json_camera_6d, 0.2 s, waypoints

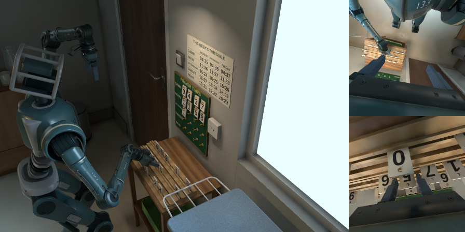R -110 261 1766, 64 39 66, -47 -48 74, 47. L -403 -210 1537, 2 83 55, -50 -47 73, 110. Camera 1930, -2 -83 -55
{"right": {"position": [-0.110, 0.261, 1.766], "rotation": [-0.608, 0.785, 0.118, -0.474, -0.478, 0.739], "gripper": 0.047}, "left": {"position": [-0.403, -0.210, 1.537], "rotation": [-0.865, 0.291, -0.410, -0.502, -0.468, 0.727], "gripper": 0.110}}

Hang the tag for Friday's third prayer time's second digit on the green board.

{"right": {"position": [-0.110, 0.261, 1.766], "rotation": [-0.607, 0.785, 0.120, -0.474, -0.479, 0.739], "gripper": 0.032}, "left": {"position": [-0.403, -0.210, 1.537], "rotation": [-0.865, 0.291, -0.410, -0.502, -0.468, 0.727], "gripper": 0.110}}
